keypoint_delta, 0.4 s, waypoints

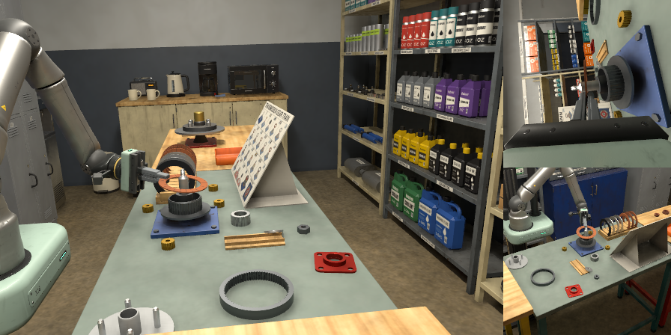R -244 305 1034, 94 15 -32, -14 99 5, 2. Base. Camera 1247, -1 26 96, 100 3 0

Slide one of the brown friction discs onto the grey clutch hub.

R500545500499504500501495499 B500500500
